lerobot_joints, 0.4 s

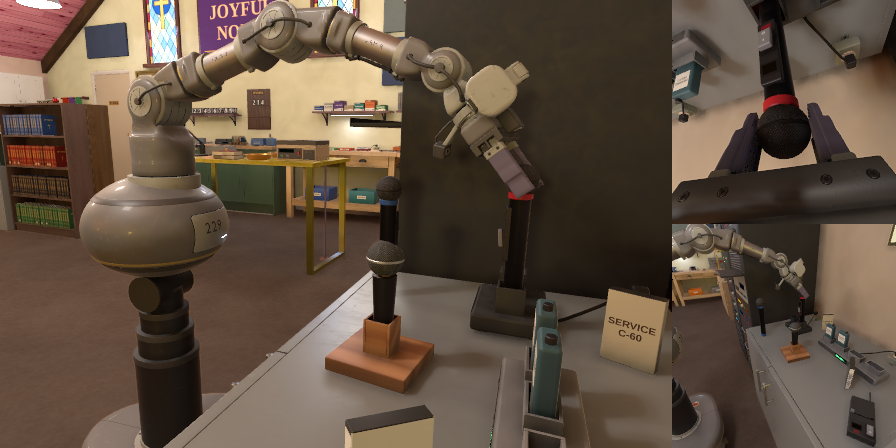R joints 7 64 -10 49 3 29 9, 819 -168 152, 59 -21 -78, 33 95 0, 51. Torso joints 161. Camera 736 -914 233, -28 94 -20, 96 29 1
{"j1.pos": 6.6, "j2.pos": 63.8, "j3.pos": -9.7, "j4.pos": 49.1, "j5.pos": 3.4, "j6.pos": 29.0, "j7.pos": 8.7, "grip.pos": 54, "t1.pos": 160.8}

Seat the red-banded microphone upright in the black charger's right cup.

{"j1.pos": 6.6, "j2.pos": 64.0, "j3.pos": -9.7, "j4.pos": 49.3, "j5.pos": 3.4, "j6.pos": 28.6, "j7.pos": 8.7, "grip.pos": 44, "t1.pos": 160.9}
